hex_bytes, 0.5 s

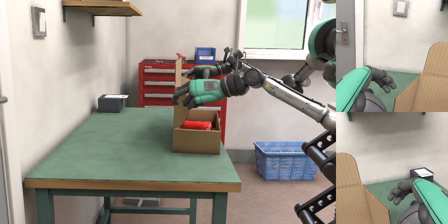R 104 191 1370, -52 66 -54, -83 -26 49, 54, tips 15 11 124, 24 80 126, 6 80 125, -10 40 66, -22 39 59. L 62 190 972, -40 65 65, 91 26 31, 53, tips 15 -12 125, 23 -80 126, 6 -80 125, -10 -40 66, -21 -39 60. Base. Camera 1152, 0 22 97, 100 -2 0

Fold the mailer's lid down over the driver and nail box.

7C79207D796F69944C8B68018228008007C48018007E48008007FF8118008008007E26DD7E26836B6BC68A28017E58018008208017FF81C8008017F48007FD8017F4800800800
